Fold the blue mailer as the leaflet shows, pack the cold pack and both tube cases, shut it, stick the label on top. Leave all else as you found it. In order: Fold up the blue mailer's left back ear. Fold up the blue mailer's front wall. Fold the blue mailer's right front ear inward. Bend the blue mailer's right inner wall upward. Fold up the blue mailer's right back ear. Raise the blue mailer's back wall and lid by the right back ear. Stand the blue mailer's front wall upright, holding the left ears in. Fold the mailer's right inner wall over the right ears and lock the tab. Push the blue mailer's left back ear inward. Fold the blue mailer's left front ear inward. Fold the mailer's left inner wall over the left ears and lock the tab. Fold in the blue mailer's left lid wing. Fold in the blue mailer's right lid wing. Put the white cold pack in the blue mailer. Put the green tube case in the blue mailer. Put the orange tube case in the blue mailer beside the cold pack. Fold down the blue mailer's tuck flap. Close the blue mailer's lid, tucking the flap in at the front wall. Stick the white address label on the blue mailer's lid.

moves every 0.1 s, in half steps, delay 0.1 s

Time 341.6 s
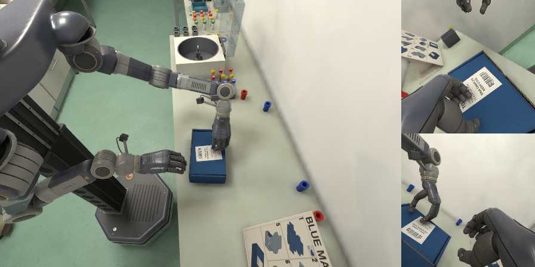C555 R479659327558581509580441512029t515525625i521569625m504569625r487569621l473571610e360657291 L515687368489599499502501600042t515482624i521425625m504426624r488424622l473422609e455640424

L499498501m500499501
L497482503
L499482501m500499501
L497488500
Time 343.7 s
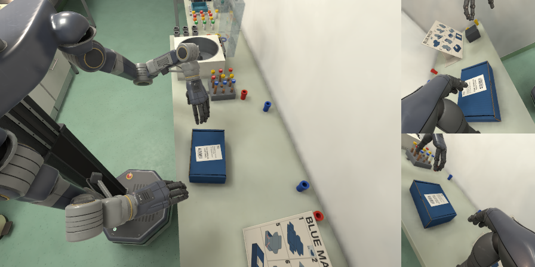C555 R473649293520598510580478555096t515488623i521604625m504606625r488607622l472604602e409667293 L492657389496600498461501592096t515512623i521394624m504394625r487393622l473399604e428650439

R497490476497492508500e527494449 L478486514499488499500
R496490477497492505500e511494434 L480486510500490497500
R494494478497492505500e497494430 L481488509500490497500
R494496478498494507500e495490435 L482488510499490499500
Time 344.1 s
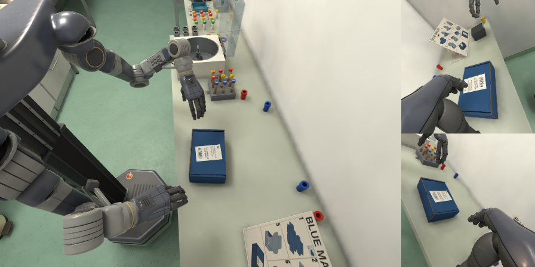C555 R473647288514599508577484561096t515488623i521604625m504606625r488607622l472604602e413666280 L488654392499600496453503588096t515512623i521394624m504394625r487393622l473399604e423652438

R493496480498494507500e498488443 L482488510499490499500
R494496481497494505500e499486448 L482490510499490499500
R497494481497494505500e500484449 L482490510499490499500
R495494483497494505500e502484458 L478484514499486496500
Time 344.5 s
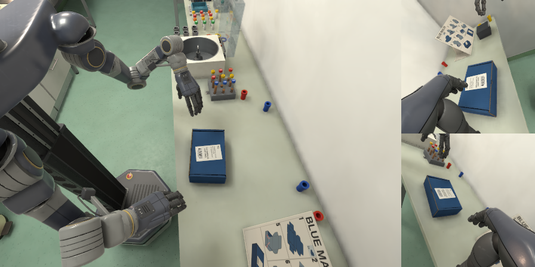C555 R472647284509599506575489565096t515488623i521604625m504606625r488607622l472604602e412663268 L484652394501600495446504584096t515512623i521394624m504394625r487393622l473399604e419654438

R496498490498496504500e501492477 L463474525497476494500e461512495
L453470528495474494500e453510499
R496498501 L468482518497484497500e470504503
hold
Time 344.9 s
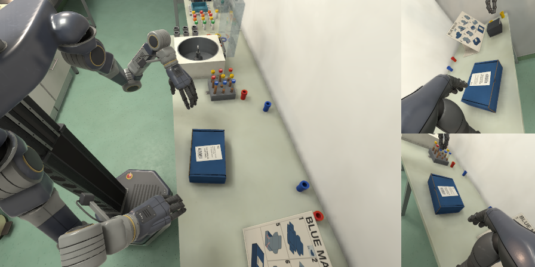C555 R471646282506600506574492567096t515488623i521604625m504606625r488607622l472604602e412662265 L477646399506600493433509574096t515512623i521394624m504394625r487393622l473399604e411656437

hold
hold
hold
hold
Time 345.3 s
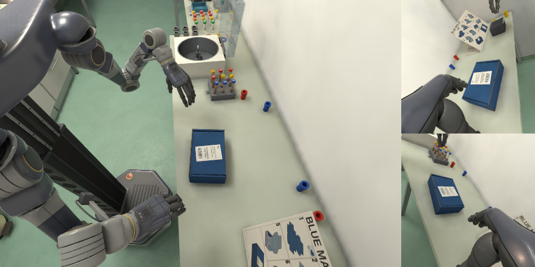C555 R471646282506600506574492567096t515488623i521604625m504606625r488607622l472604602e412662265 L477647399505600494433508574096t515512623i521394624m504394625r487393622l473399604e411656437

L496496501
hold
hold
hold
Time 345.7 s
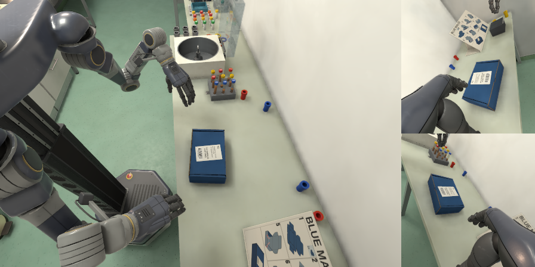C555 R471646282506600506574492567096t515488623i521604625m504606625r488607622l472604602e412662265 L477646399505600494433508574096t515512623i521394624m504394625r487393622l473399604e411655437

hold
hold
hold
hold
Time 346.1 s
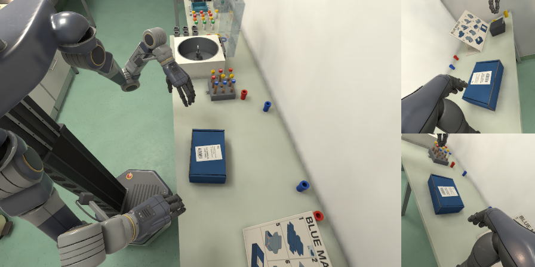C555 R471646282506600506574492567096t515488623i521604625m504606625r488607622l472604602e412662265 L477646399505600494433508574096t515512623i521394624m504394625r487393622l473399604e411655437

hold
hold
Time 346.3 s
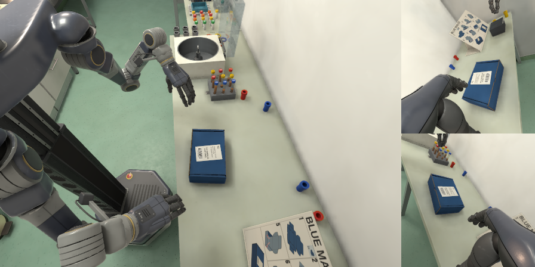C555 R471646282506600506574492567096t515488623i521604625m504606625r488607622l472604602e412662265 L477646399505600494433508574096t515512623i521394624m504394625r487393622l473399604e411655437

hold
hold
hold
hold
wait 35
done
